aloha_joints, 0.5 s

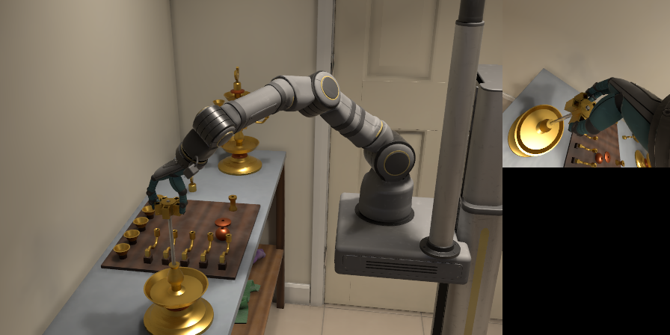R joints -18 43 48 62 -68 77 79, 517 335 293, 2 0 -100, 97 -25 1, 48, tips 13 8 105, 20 70 105, 6 68 105. Torso joints 490. Base. Camera 146 1336 857, 17 -89 -42, -98 -18 -2
[-0.322, 0.750, 0.845, 1.079, -1.183, 1.351, 1.387, 0.60, 0.013, 0.008, 0.105, 0.020, 0.070, 0.105, 0.006, 0.068, 0.105, 0.490, 0.000, 0.000, 0.000]

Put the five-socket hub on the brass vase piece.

[-0.041, 0.553, 0.889, 1.544, -1.165, 0.833, 1.756, 0.42, 0.013, 0.024, 0.103, 0.021, 0.063, 0.105, 0.004, 0.060, 0.103, 0.490, 0.000, 0.000, 0.000]
